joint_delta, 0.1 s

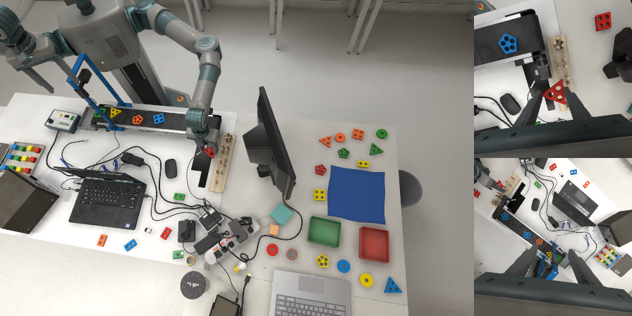R joints 142 21 -104 78 -44 106 -123, 528 -109 545, 0 0 -100, 0 -100 0, 80. L joints 95 30 -93 62 -86 91 -4, 765 280 152, 0 0 -100, 57 82 0, 57. Torso joints 598. Base. Camera 1360 297 1265, -41 7 -91, 35 93 -9

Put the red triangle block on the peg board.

L496499499489499497495490 B500500500
